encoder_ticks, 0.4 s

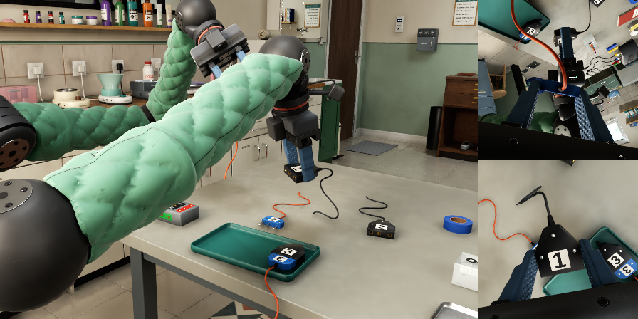R joints 90 -14 -71 75 -100 90 40, 660 470 146, 8 29 -95, 75 -65 -14, 52. L joints -33 80 74 133 98 -77 155, 523 491 295, 71 -28 -64, 67 55 50, 44. Torso joints 463. Camera 941 -304 378, -45 85 -26, 88 47 1
3069,1884,1235,2901,912,3076,2503,52,1674,2955,2891,3558,3163,1169,3814,44,463

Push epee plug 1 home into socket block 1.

3088,1915,1269,2986,875,3091,2945,42,1674,2955,2891,3558,3163,1168,3814,34,463
